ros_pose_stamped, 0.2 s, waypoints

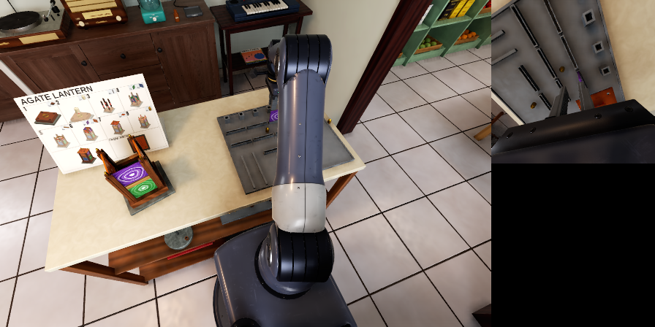R 628 -203 139, 1 0 -100, 99 -14 0, 22. Base. Camera 8 130 757, 52 -18 -84, -33 -94 0
pose: {position: {x: 0.6278, y: -0.2027, z: 0.1386}, orientation: {x: 0.755, y: 0.656, z: 0.004, w: 0.000}}
gripper: {position: 0.0223}
base: {forward: 0.0000, left: 0.0000, turn_left: 0.000}

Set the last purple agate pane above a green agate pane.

pose: {position: {x: 0.6427, y: -0.2622, z: 0.1171}, orientation: {x: 0.708, y: 0.706, z: 0.003, w: 0.004}}
base: {forward: 0.0000, left: 0.0001, turn_left: 0.000}
